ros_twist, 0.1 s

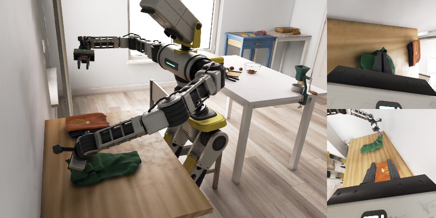R 404 -431 303, 30 85 -43, 95 -29 8, 32. L 590 115 93, 20 -69 -69, -47 -69 56, 3. Base. Camera 713 1041 710, -44 -80 -41, -88 47 3

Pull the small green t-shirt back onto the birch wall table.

right_twist: {linear: {x: 0.000, y: 0.000, z: 0.000}, angular: {x: 0.00, y: 0.00, z: 0.00}}
right_gripper: {position: 0.032}
left_twist: {linear: {x: 0.023, y: -0.003, z: -0.083}, angular: {x: -0.06, y: 0.15, z: 0.14}}
left_gripper: {position: 0.000}
cmd_vel: {linear: {x: 0.000, y: 0.000}, angular: {z: 0.00}}
